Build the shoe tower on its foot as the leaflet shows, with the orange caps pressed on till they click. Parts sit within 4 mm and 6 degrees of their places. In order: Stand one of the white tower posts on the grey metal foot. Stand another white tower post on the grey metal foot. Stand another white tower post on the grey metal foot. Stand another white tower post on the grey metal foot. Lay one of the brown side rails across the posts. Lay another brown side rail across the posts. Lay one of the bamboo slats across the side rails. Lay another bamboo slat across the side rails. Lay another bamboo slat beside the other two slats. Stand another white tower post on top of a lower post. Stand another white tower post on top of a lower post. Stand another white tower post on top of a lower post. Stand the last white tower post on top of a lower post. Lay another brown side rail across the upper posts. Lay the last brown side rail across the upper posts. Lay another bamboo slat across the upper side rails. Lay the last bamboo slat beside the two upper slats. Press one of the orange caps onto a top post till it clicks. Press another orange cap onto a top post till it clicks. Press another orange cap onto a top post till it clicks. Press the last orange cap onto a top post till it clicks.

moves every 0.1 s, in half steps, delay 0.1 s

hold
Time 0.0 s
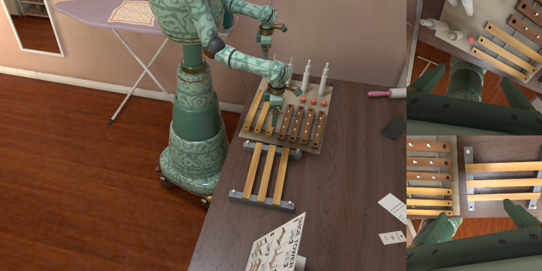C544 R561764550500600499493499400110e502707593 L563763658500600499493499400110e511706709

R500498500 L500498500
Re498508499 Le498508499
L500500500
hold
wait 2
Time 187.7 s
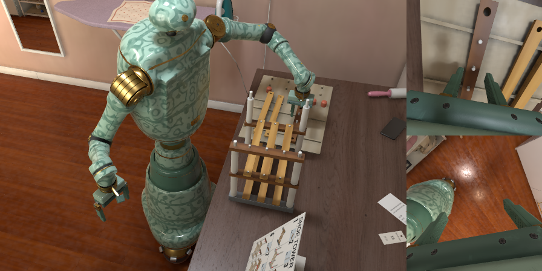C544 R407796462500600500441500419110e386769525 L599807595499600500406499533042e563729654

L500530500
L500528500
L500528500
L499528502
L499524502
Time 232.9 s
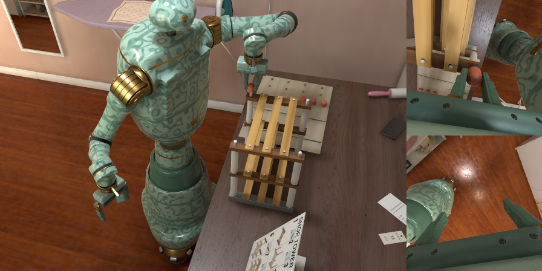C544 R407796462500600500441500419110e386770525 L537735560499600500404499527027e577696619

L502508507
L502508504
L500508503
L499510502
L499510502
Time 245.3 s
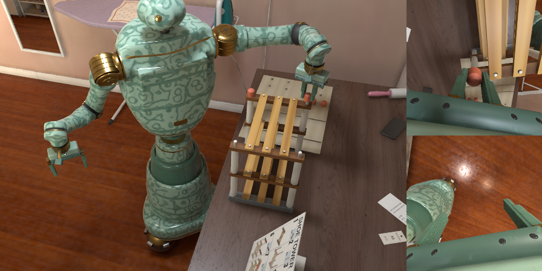C544 R354796510500600500408500461110e368769575 L589733540500600500420500559027e590703608

L500500500
hold
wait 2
L502502504
L503504508
L502504510
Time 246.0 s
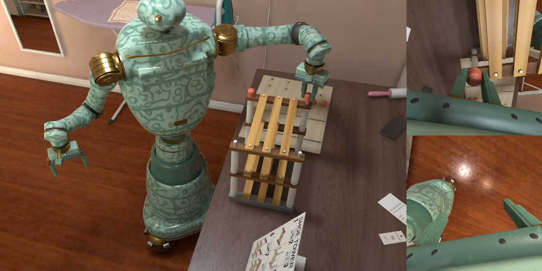C544 R354796510500600500408500461110e368769575 L589734540499600500420500559027e590703608

L504502511
L504502511
L503504508
L503504508
L502504510
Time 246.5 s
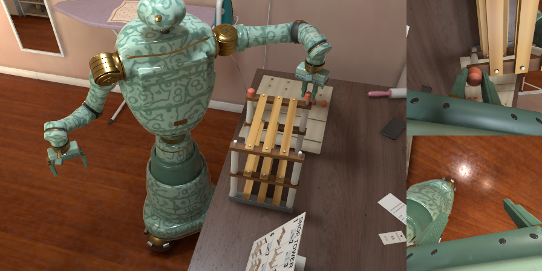C544 R354796510500600500408500461110e368769575 L590735543500600500420500559027e590703611

L504504511
L504504511
L503504508
L503506508
L502508507
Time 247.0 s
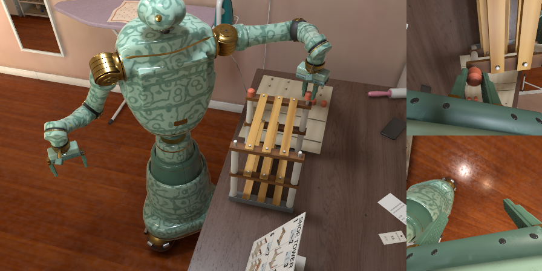C544 R354796510500600500408500461110e368769575 L591736545500600500420500559027e589702615

L500508506
L500508503
L500510500
L500510500
L500510500
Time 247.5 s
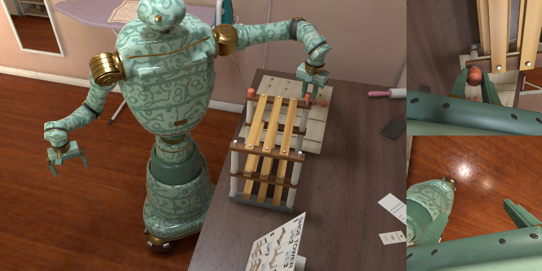C544 R354796510500600500408500461110e368769575 L591738546499600500420500559027e589702616

L499510502
L500510500
L500510500
L498510499
L500510500
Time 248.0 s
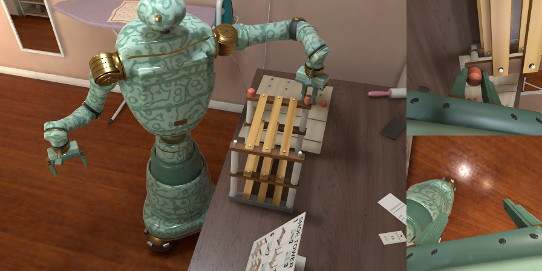C544 R354796510500600500408500461110e368769575 L591742546499600500419499559027e588703617

L499508502
L499504502
L500504500
hold
hold
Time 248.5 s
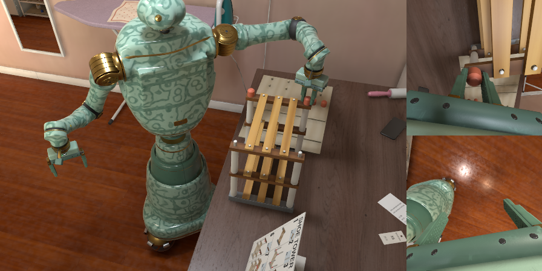C544 R354796510500600500408500461110e368769575 L591743546500600500419500559027e588703617

L500510500
L500514500
L500520500
L500524500
L500524500
L500526500
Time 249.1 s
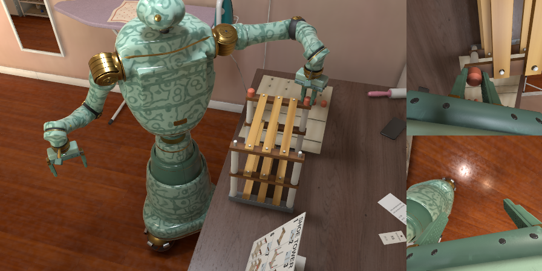C544 R353796510500600500408500461110e368769575 L591743546500600499419500559027e588703618

L502526501
hold
L500514500
L500506500
L502504501
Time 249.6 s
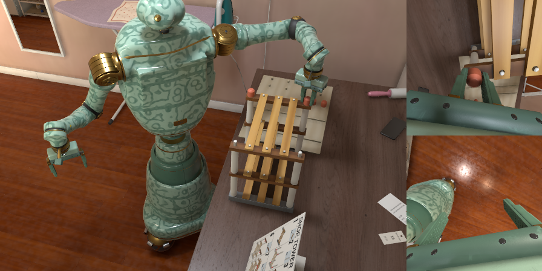C544 R354796510500600500408500461110e368769575 L591744546500600499419500559027e588703618

hold
hold
L500500500500500500500
hold
hold
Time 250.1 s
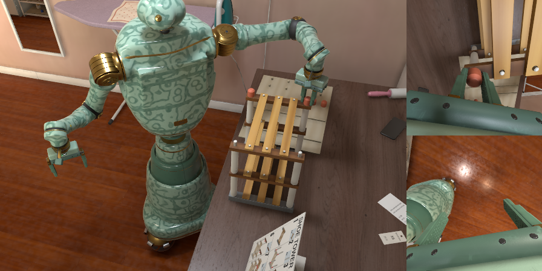C544 R354796510500600500408500461110e368769575 L591744546500600499419500559027e588703618

hold
L500500500500500500517
hold
hold
hold
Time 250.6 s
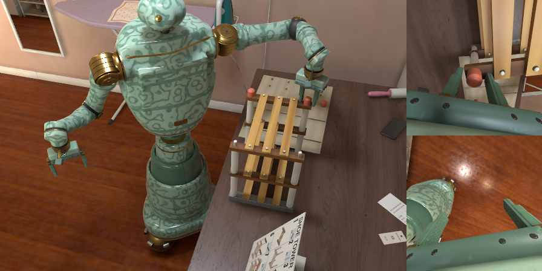C544 R354796510500600500408500461110e368769575 L591744546499600499419500559044e588703618

L499498502
L499482502
L500462503
L510456525
L522462557
L531498580502500501500
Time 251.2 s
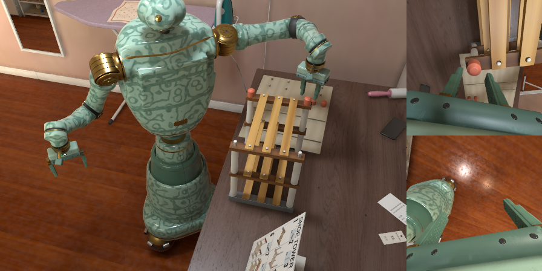C544 R354796510500600500408500461110e368769575 L593737550499600499419500559044e588701619

L536544592
L538572594
L536576592e454484577
L536576592e458496564
L536578592
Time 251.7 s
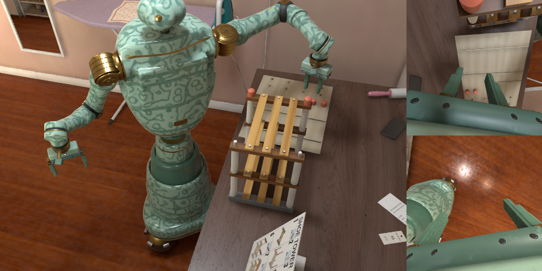C544 R354796510500600500408500461110e368769575 L602749572499600500419499559044e578694640

L536578592
L536578592
L536576592
L535576591e479516524
L535578591e483522520
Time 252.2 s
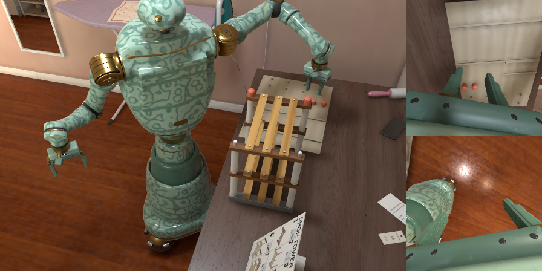C544 R354796510500600500408500461110e368769575 L613773600499600500419499559044e569695651

L536578590e490524512
L538576591e495526506
L536576590e504532498
L534572585
L531566577
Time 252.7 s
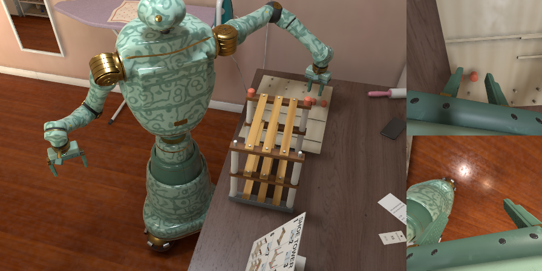C544 R354796510500600500408500461110e368769575 L623794624499600500419499559044e567702654

L525550559
L520534541
L511518520
hold
hold
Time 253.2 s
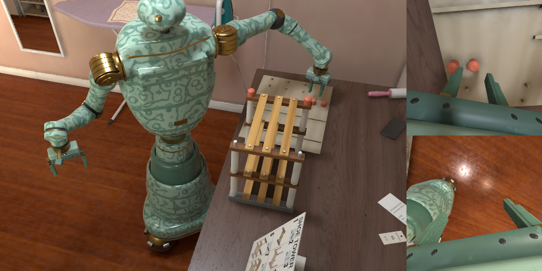C544 R354796510500600500408500461110e368769575 L628805637499600500419500559044e570709651

L500498500
hold
L500506500
L500524497
L501536498
L501536498
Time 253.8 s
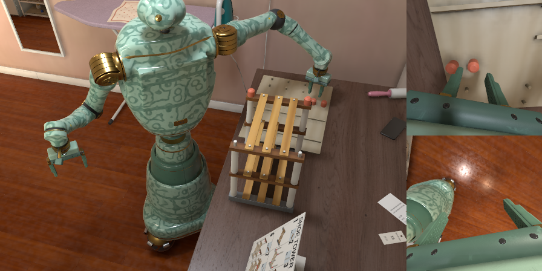C544 R354796510500600500408500461110e368769575 L628807637499600500419500559044e571710650

L500530500
L500522500
L503514500498500499500e482544511
L500516500e456584526
L496526502e463582513
